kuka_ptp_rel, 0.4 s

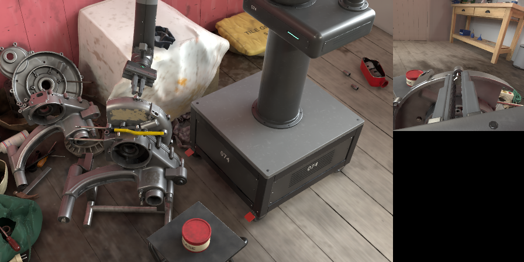R joints 52 97 5 78 73 87 163, 510 -176 514, 59 81 0, 74 -54 39, 11. Camera 1117 965 1606, -43 -57 -70, -81 58 3

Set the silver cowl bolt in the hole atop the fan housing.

PTP_REL {A1 0.02, A2 0.15, A3 -0.09, A4 -0.21, A5 0.05, A6 0.11, A7 2.57}
GRIP(20.9)
